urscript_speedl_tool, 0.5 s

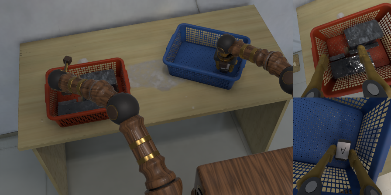R 282 1179 1050, 13 94 30, 93 -1 -37, 35. L -345 1094 905, -5 82 57, 99 -3 12, 84. Camera 1239, -4 80 60, 100 4 0

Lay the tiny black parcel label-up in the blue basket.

speedl(in_tool([-0.015, 0.000, 0.045, 0.00, 0.00, 0.00]), a=5) # right
rq_move(186) # right
speedl(in_tool([0.004, -0.027, 0.014, 0.09, -0.10, -0.08]), a=5) # left
rq_move(42) # left
